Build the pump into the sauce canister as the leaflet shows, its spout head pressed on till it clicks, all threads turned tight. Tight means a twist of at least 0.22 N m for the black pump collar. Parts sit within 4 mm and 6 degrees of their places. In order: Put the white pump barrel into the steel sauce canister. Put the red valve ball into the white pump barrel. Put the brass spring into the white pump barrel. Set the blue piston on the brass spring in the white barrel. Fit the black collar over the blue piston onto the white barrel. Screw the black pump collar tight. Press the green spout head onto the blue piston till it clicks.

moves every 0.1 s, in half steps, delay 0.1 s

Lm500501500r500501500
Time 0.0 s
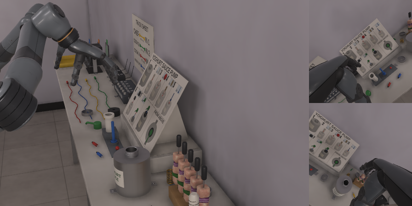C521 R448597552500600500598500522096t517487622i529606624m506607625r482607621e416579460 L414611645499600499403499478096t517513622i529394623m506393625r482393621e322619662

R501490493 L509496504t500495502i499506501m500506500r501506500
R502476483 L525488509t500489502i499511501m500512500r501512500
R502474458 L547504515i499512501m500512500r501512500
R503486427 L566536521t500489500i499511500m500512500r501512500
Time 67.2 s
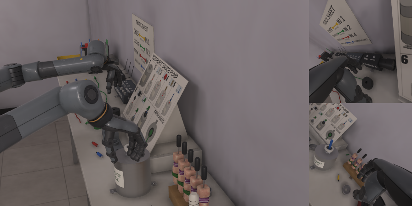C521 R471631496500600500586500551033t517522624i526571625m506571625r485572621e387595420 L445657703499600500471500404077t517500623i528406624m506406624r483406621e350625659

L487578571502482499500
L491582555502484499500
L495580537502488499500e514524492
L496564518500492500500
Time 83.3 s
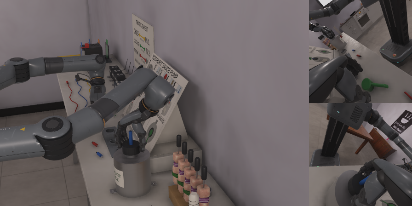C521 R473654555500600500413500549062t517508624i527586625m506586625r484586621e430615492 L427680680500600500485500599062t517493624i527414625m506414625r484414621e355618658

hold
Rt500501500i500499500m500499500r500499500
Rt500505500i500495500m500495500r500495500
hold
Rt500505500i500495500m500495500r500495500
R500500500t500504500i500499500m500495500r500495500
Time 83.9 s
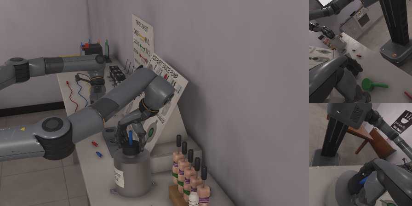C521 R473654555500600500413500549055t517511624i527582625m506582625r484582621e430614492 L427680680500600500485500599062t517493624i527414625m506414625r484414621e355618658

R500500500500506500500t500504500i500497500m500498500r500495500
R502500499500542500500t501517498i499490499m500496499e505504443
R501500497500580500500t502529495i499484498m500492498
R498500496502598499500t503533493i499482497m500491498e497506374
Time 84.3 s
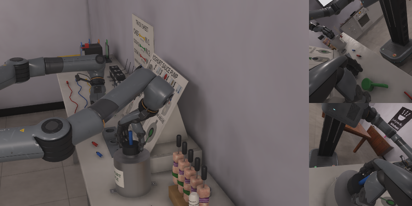C521 R473654556500600499425501566051t517513624i527581625m506580625r485576621e430616480 L427681680500600500485500599062t517493624i527414625m506414625r484414621e356618658

R498500496503602501500t503533492i498479496m500488497r500499500
R497500499501602502500t504532492r500497500
R498500501500602500500t505532492m500487497
R497500499502598499500
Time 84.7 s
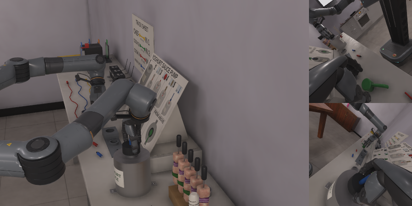C521 R473655555500600499482501598049t515515624i527581625m506580625r485575621e427615462 L427680680500600500485500599062t517493624i527414625m506414625r484414621e356618658

R497500499502592499500
R498500501503592501500
R496500502503592501500
R497500504500594500500e506490515
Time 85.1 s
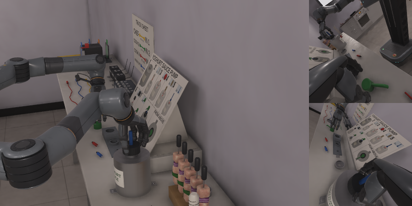C521 R473655555500600500559500581049t515515624i527581625m506580625r485573621e423610452 L427680680500600500485500599062t517493624i527414625m506414625r484414621e356618658

R499500503500598500500t507532492
R499500503500600500500
R500500504500602500500e522496570
R500500504497604499500
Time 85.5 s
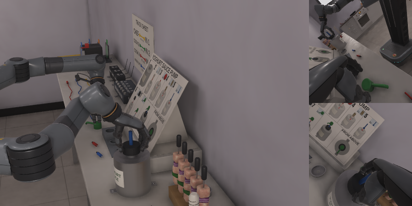C521 R473655555499600501598501520049t516515624i527581625m506580625r485573621e427609462 L427680680500600500485500599062t517493624i527414625m506414625r484414621e356618658

R500500504497602499500
R501502506498600501500e510484593
R501502506498600501500e499452598
R500502504498602501500e489434604
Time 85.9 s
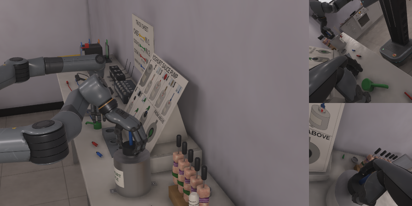C521 R472655555500600501589501455049t515514624i527580625m506580625r485573621e429608477 L427680680500600500485500599062t517493624i527414625m506414625r484414621e355618658

R502502504498602501500e476428607
R502502504496604502500e466442608
R504502503498602501500e461464608
R504502503498602501500e457486608
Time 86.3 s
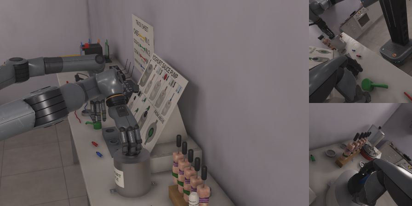C521 R472655555500600500523500403049t516514624i527580625m506580625r485573621e423592504 L427680680500600500485500599062t517493624i527414625m506414625r484414621e355618658

R505500502498602501500e458516606
R504500503501574502500
R503500501500532500500e487518530
R502500499500508500500
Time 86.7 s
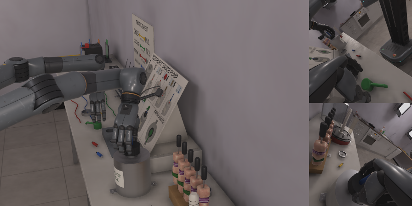C521 R473655556500600500463500407049t516515623i527581625m506580625r485573621e418595519 L427680680500600500485500599062t517493624i527414625m506414625r484414621e355618658

hold
R502500499500500500500
Rt507532492
hold
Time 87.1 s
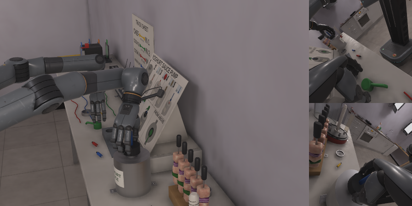C521 R473655556501600500461500408049t516515623i527581625m506580625r485573621e418595519 L427680680500600500485500599062t517493624i527414625m506414625r484414621e355618658

hold
hold
R504500498501500502500t504518497i499488499m500493499 L504510498t500495500i500504500m500505500r500505500
R504498500t500502500i500499500m500499500 L504522498
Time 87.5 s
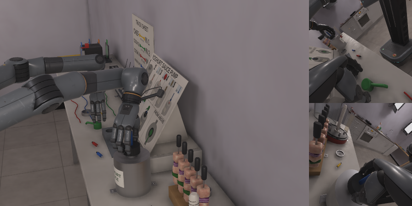C521 R473654556501600500461500408050t517515624i527581625m506580625r485573621e418595519 L427681680500600500485500599060t517492624i527415625m506415625r484415621e356618658

Rt500499500i500501500m500501500r500501500 L504532498i500504500m500505500r500505500
R503500501501492502500t500499500i500501500m500501500r500502500 L504536498t500496500i500504500m500505500r500505500
R503500501501454502500t501499500i500502500m500502500r500503500e491452487 L502530499t500496500i500505500m500505500r500505500
R502498499500414500500t501498500i500502500m500502500r500503500 L502520499t500496500i500505500m500505500r500505500
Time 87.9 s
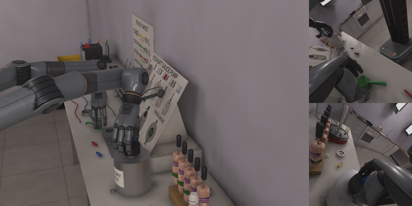C521 R473655556500600500467500405054t516513624i527584625m506583625r485575621e418595519 L427688680499600500485500599050t517487624i527420625m506421625r485421621e357621658

R497496499500396500500t501492500i501506500m500505500r499510500 L497508499t500496500i499506500m500505500r500505500
R495498498500392500500t500494500i500504500r499510500 Lt500496500i499506500m500505500r500505500
R496500497500392500500t500497500i500501500m500502500 L500498500t500496500i499506500m500505500r500505500
R497500499500394500500i500498500m500499500 Lt500496500i499506500m500505500r500505500
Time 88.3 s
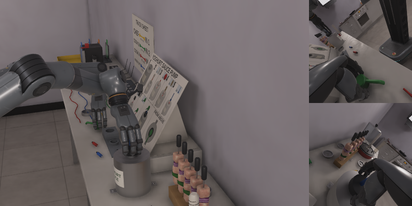C521 R474654555500600500553500415065t517507624i527588625m506588625r484585621e416575503 L427689680500600500485500599037t517482624i526428625m506428625r485428621e357622657

R497502499500394500500i500498500e495460412 Lt500496500i499506500m500505500r500505500
R499502498500394500500 Lt500495500i499507500m500505500r500505500
R498500496500394500500i500499500e498486401 Lt499500500i500502500m500505500r500505500
R498500496501394502500 Lt500498500i500503499m500501500r500505500
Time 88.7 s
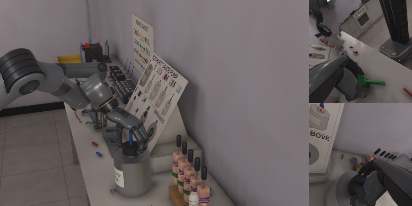C521 R473654555500600499598500480063t517507624i527586625m506587625r484586621e415569483 L427689680500600500485500599031t517480624i525433626m506434625r486434621e358622657

R499502498501394502500e499512407 L502500499t502480495i499512496m500504498r501506500
R504502498503396501500 Lt504463488i498521493m500508496
R504500498502408499500e498516442 Lt505457482i498525490m500511495r500502500
R504500498502422499500 Lm500512495
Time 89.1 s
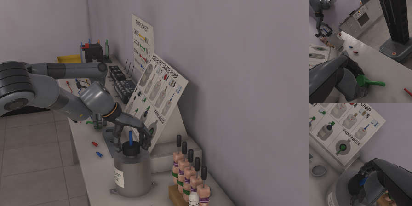C521 R473655555500600499584500554063t517507624i527586625m506587625r484586621e414572466 L428689680500600500485500599027t515477623i525433625m506433625r486440621e358622657

R502500499501428502500 Lt507458482i498528489m500515494r500501500
R503500501501432502500e519548469
R503500501500432500500e531576465 Lt509458482m500516494
R503502496499432498500e535592472
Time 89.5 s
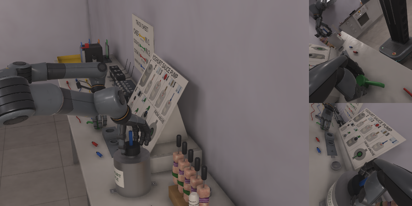C521 R473655555500600500551500586063t517507624i527586625m506587625r484586621e416577462 L427689680500600500485500599026t514476623i525433625m506433625r486441621e358622657

R503500496500424500500e536604487
R501500497500412500500
R500500500500404500500
R499500503500396500500
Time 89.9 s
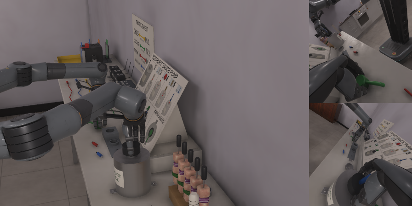C521 R474655555500600500483500599063t517507624i527586625m506587625r484586621e426601462 L428689680500600500485500599026t515476623i525433625m506433625r486441621e358622657

R499502503500394500500
R499502503499390498500
R499500503497396499500e500504641
R499500503497406499500
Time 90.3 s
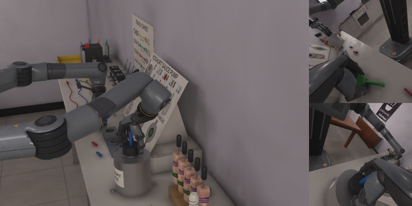C521 R474655555499600501418499557063t517507624i527586625m506587625r484586621e430608488 L428689680500600500485500599026t515476623i525433625m506433625r486441621e358622657

R499498503498418496500 Lt510458482
R498498501496450497500
R498496501495482498500 L499500498
R499498498496496497500
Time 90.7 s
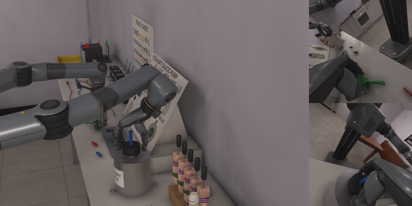C521 R473655556499600501402499521063t517507624i527586625m506587625r484586621e426608507 L427689680500600500485500599026t518477624i525433625m506434625r486441621e357622657

hold
hold
Rt500503500i500497500m500497500r500497500
Rt500505500i500495500m500495500r500495500
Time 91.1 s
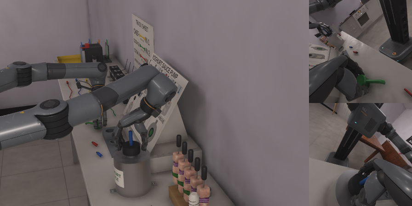C521 R473655555500600500402500520062t517507624i527585625m506586625r484585621e426608506 L427689680500600500485500599026t518477624i525433625m506434625r486441621e357622657

Rt500505500m500495500
Rt500505500i500495500m500495500r500495500
Rt500504500i500501500m500494500r500495500 Lt505457481m500514494
R502500499500508500500t500499500i500499500m500499499r500495500
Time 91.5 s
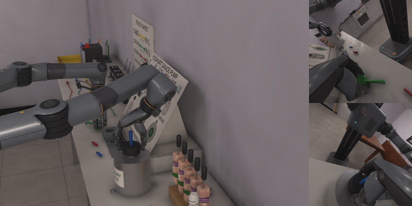C521 R473655555500600500402500520053t517512624i527582625m506581625r485579621e426608506 L427689680500600500485500599026t518477624i525433625m506434625r486441621e357622657

R502500499500542500500t501512499i499493500m500497499e518486433
R502500499500576500500t502524496i499485498m500493498
R500500496500594500500t503533493i498480497m500490498 Lt507456480i498530488m500515494
R498500496501600502500t503531493e498476364
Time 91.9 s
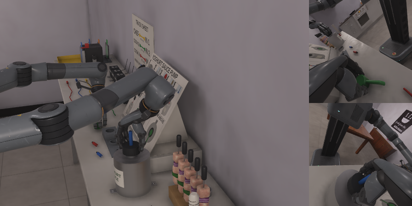C521 R474655556501600499417501556050t516515623i527582625m506580625r485576621e429606493 L427689680500600500485500599026t517476623i525433625m506434625r486441621e357622657

R498500496503602501500t504532492i498479496m500488497r500497500
R496500497502604499500
R496500497500600500500r500498500e470450416
R497500499501594502500
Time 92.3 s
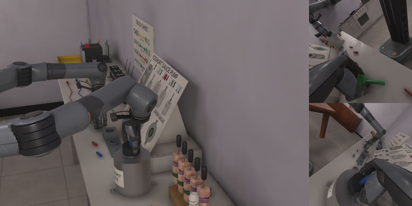C521 R473655555500600499488501599049t514516623i527581625m506580624r485573621e425596463 L428689680500600500485500599026t517476623i525433625m506434625r486441621e358622657

R496500500503586501500
R496500500502578499500e469432485
R496500502502572499500t507532492m500488498
R496500502502568499500
